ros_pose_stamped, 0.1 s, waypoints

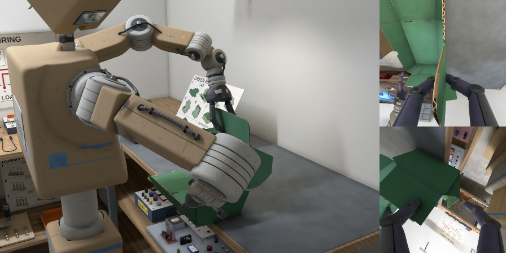R 301 -136 108, 29 79 -54, -86 -3 -51, 92, tips 0 -56 146, 0 52 147. L 498 35 228, -7 -39 -92, 100 2 -8, 0, tips 0 11 144, 0 -2 144. Base. Camera -186 -1086 659, 42 85 -30, 89 -45 -2
right_pose: {position: {x: 0.3010, y: -0.1355, z: 0.1083}, orientation: {x: -0.706, y: 0.519, z: 0.136, w: 0.462}}
right_gripper: {position: 0.0916}
right_thumb: {thumb_x: 0.0000, thumb_y: -0.0563, thumb_z: 0.1460}
right_index: {index_x: 0.0000, index_y: 0.0519, index_z: 0.1467}
left_pose: {position: {x: 0.4978, y: 0.0355, z: 0.2276}, orientation: {x: 0.680, y: 0.705, z: -0.168, w: 0.114}}
left_gripper: {position: 0.0000}
left_thumb: {thumb_x: 0.0000, thumb_y: 0.0108, thumb_z: 0.1439}
left_index: {index_x: 0.0000, index_y: -0.0019, index_z: 0.1437}
base: {forward: 0.0000, left: 0.0000, turn_left: 0.000}

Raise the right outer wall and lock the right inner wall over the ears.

right_pose: {position: {x: 0.2930, y: -0.1203, z: 0.0983}, orientation: {x: -0.615, y: 0.550, z: 0.057, w: 0.562}}
right_gripper: {position: 0.0891}
right_thumb: {thumb_x: 0.0000, thumb_y: -0.0533, thumb_z: 0.1460}
right_index: {index_x: 0.0000, index_y: 0.0520, index_z: 0.1467}
left_pose: {position: {x: 0.4957, y: 0.0349, z: 0.2255}, orientation: {x: 0.680, y: 0.706, z: -0.165, w: 0.110}}
left_thumb: {thumb_x: 0.0000, thumb_y: -0.0133, thumb_z: 0.1308}
left_index: {index_x: 0.0000, index_y: 0.0303, index_z: 0.1203}
base: {forward: 0.0001, left: -0.0007, turn_left: -0.001}
